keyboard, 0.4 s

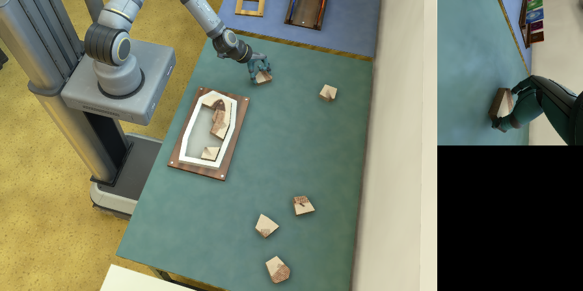R 158 1006 853, 33 85 -42, 78 0 62, 37, tips 12 4 105, 12 71 106, 5 37 57. Base. Camera 1025, 0 87 49, 100 0 0

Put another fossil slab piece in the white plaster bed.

> r12 x15 middle 0 0 -3
